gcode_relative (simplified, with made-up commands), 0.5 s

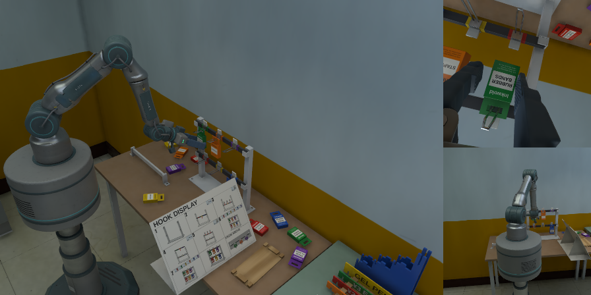R 519 -399 279, 79 -34 -50, 39 92 0, 62. Base. Camera -760 -1264 1240, 73 41 -55, 50 -87 1

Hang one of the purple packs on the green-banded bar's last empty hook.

G91 G1 X-21.1 Y24.1 Z-9.2 A4.3 B9.0 C-2.0 S61.5
